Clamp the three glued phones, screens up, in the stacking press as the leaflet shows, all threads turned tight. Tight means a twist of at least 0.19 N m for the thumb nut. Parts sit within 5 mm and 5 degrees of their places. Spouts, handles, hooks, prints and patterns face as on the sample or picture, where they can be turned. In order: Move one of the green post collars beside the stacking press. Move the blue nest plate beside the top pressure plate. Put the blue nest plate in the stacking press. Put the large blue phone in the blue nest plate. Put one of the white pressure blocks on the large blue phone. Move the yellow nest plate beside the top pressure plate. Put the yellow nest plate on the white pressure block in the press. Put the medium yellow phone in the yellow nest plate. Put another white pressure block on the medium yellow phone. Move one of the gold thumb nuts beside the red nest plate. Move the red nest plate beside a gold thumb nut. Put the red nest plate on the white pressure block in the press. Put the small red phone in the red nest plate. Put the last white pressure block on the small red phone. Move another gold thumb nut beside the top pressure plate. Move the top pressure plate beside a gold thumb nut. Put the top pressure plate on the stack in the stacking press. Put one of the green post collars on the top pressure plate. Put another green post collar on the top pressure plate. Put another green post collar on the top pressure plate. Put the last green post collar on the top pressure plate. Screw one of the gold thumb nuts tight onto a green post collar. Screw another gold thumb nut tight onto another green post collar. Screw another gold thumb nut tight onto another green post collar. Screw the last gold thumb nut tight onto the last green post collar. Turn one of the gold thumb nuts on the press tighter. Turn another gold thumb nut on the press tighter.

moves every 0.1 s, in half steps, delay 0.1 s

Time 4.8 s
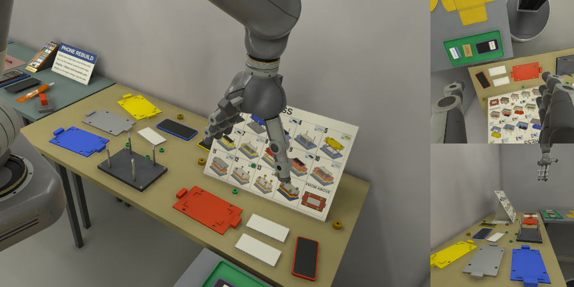C536 R527608395500600500430500571152t500408676i530590678m500590678r470590678e440498372

hold
Ri500503499r500503499
Ri500513494r500513494
Ri500520490r500520490
Ri500528483r500528483
Ri500521485r500521485
Ri500511491r500511491
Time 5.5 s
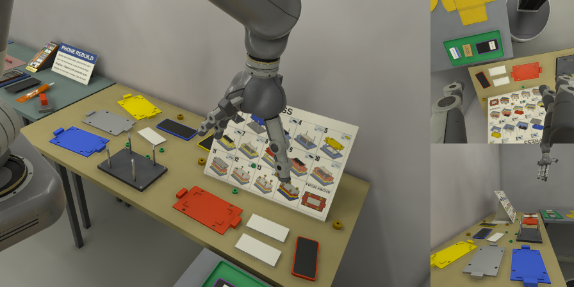C536 R527608395500600500430500571152t500407676i530619662m500590678r470619662e440498372

Ri500505496r500505496
hold
Rt500501500i500507494m500499500r500507494
R499494502t500509500m500491500
R498484503t500512500i500503497m500488500r500503497
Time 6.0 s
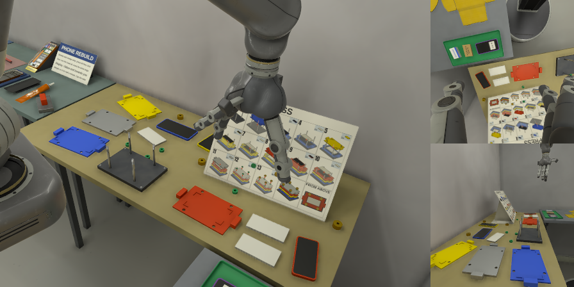C536 R527608395500600500430500571152t500410676i530624658m500587679r470624658e439498372

R492480511t500511499m500489499
R482482526499498502500t500509499m500490499
R469498544498498503500t500507500m500489500
R459518559495498504500t500507500m500488500
R452534569495496504500t500507500m500488500
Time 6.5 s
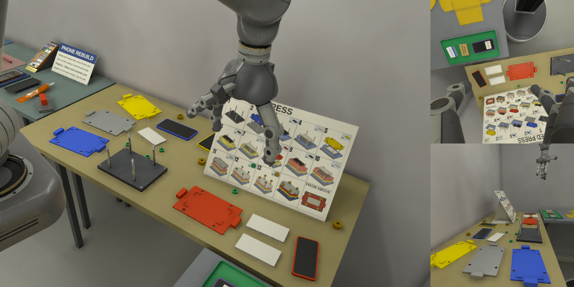C536 R521605402499600499429500571122t500424676i530625657m500570678r470625657e437497373

R447542576497496505500t500507500m500488500
R445544576497496505500t500508500m500488500
R445544576497496505500t500508500m500488500
R444544578497496505500t500509499m500488497
R445546579497496505500t500509500m500488492
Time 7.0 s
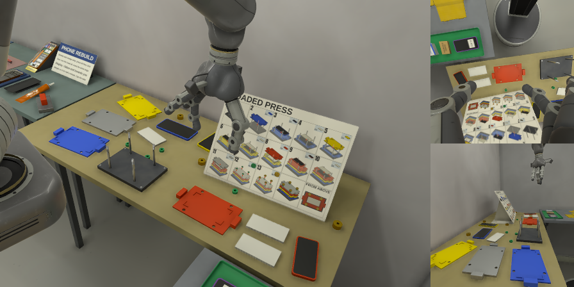C536 R505618425494600494427500568090t500435676i530625657m500549677r470625657e440498381

R446546577497496505500t500510500m500487486
R446544577497496505500t500510500m500488485
R446544577497496505500t500510500m500489490
R445546579498496506500t500510497m500490496
R445546579499496504500t500512490m500494499
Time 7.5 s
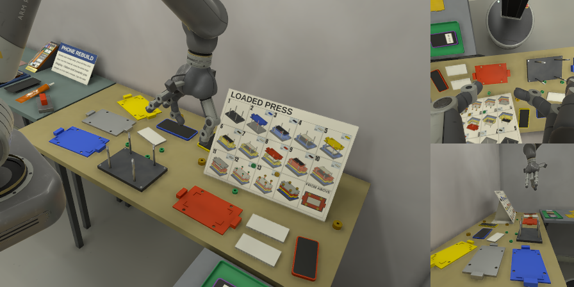C536 R490631447489599489424499565057t500449676i530625657m500530660r470625657e447504392

R446544577498496503500t500512486m500495500
R445544576497496505500t500512485
R446544577498496506500t500510490
R446544577498496506500t500508495
R446544577498496503500t500506499
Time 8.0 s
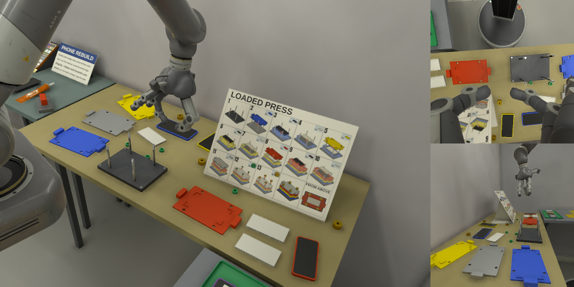C536 R475643468485598485422498562034t500468657i530625657m500525660r470625657e454513408

R445546576498496503500t500505501
R444546578498496506500t500504501
R449546574498496506500
R452550569499496504500
R457564558500496503500
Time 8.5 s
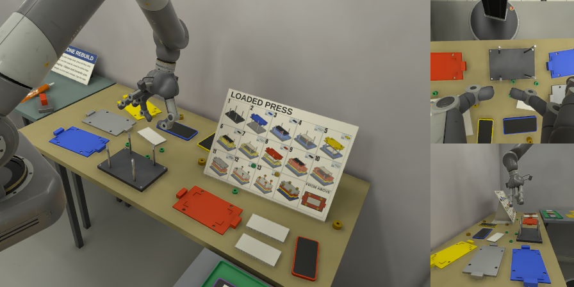C536 R461656488481596481420496560028t500473658i530625657m500525660r470625657e456528426

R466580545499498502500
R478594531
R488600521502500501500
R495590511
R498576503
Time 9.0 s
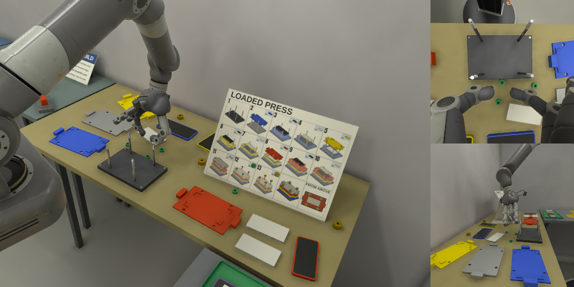C536 R455681497480596480419496559028t500473658i530625657m500525660r470625657e458546440

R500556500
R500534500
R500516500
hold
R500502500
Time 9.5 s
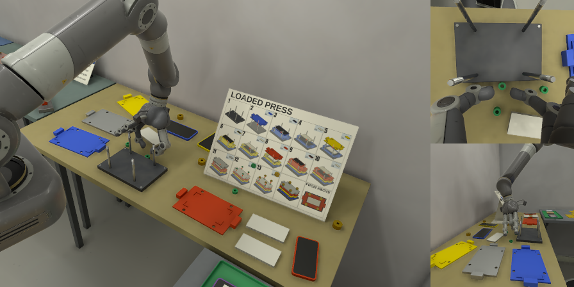C536 R454690497480596480419495559028t500473658i530625657m500525660r470625657e459552442

hold
hold
R501498498
R501488498
R500476500
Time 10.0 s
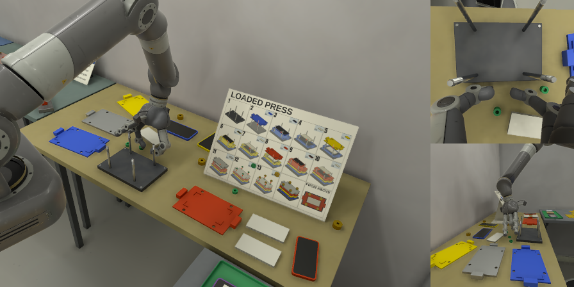C536 R455689497480596481419495559028t500473658i530625657m500525660r470625657e459551442

R499456502
R501440506
R501444513501500498500
R501458520504502498500
R498484530505504496500
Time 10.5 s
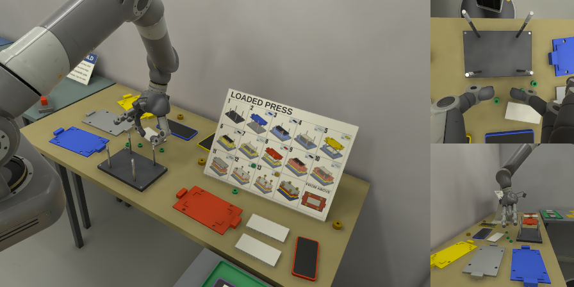C536 R455676500481597483420495559028t500473658i530625657m500525660r470625657e457543439

R496508534507510493500
R487524530512518489500
R477528523515524489500
R471528517516528487500
R473530515516528487500
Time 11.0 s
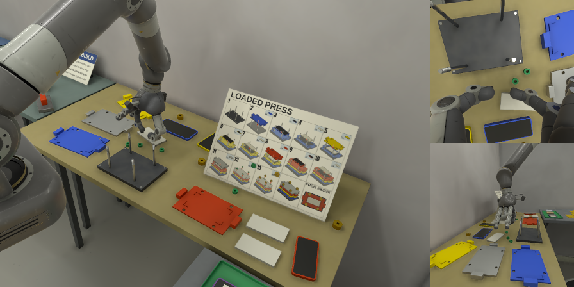C536 R450682507489599496431495572028t500473658i530625657m500525660r470625657e452542442

R475530514517526490500
R482528509515522493500
R488524504508512496500
R496522502504504498500
R499514502
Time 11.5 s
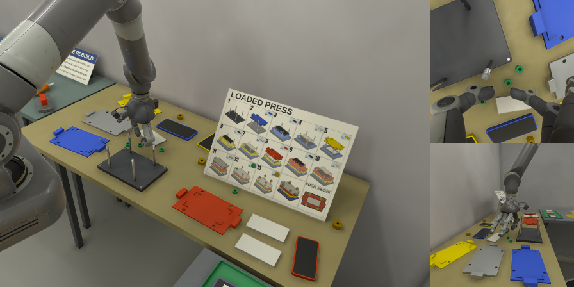C536 R446688510495600506443492582028t500473658i530625657m500525660r470625657e446541445

hold
R500500500
hold
hold
hold
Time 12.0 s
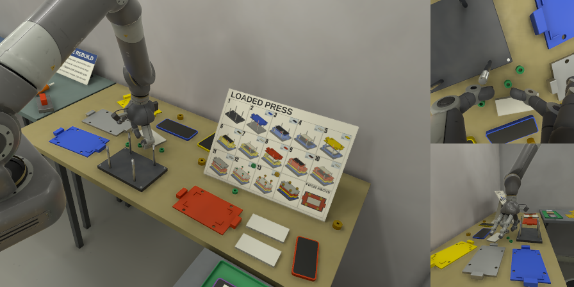C536 R446690510495600507443491582028t500473658i530625657m500525660r470625657e446542445

R500494500500498500500
R499490502500492500500
R498494503500484500500
R498498506500476500500
R497500508500470500500
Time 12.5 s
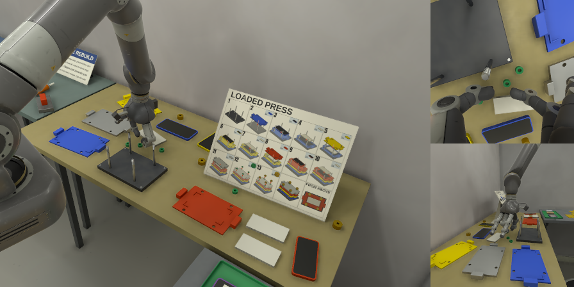C536 R446689511494600506434491575028t500473658i530625657m500525660r470625657e447543445

R496500509500468500500
R494500508500468500500
R494502508500468500500
R496502509500470500500
R497502508500472500500
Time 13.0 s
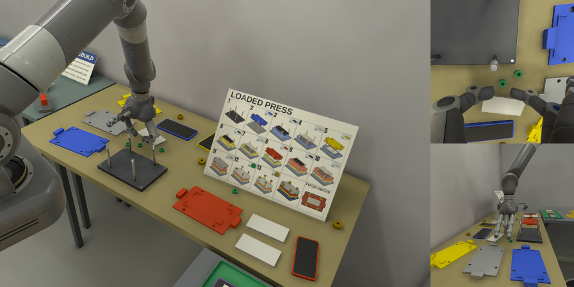C536 R445689513493600504415492551028t500473658i530625657m500525660r470625657e450546445

R497504505500482500500
R498506503500490500500
hold
R500502500
hold
